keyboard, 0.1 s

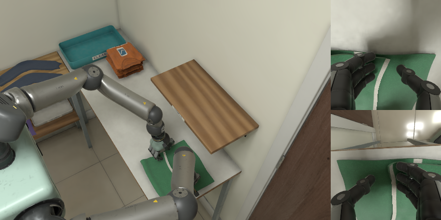R 110 1330 629, 15 98 9, -84 18 -52, 40, tips 0 -29 145, 23 28 147, 0 28 147, -23 28 147. L 1 1331 811, 15 99 9, 83 -17 53, 40, tips 0 29 145, 23 -28 146, 0 -28 147, -23 -28 147. Base. Camera 2130, 1 78 62, 100 -1 0

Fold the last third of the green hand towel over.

-
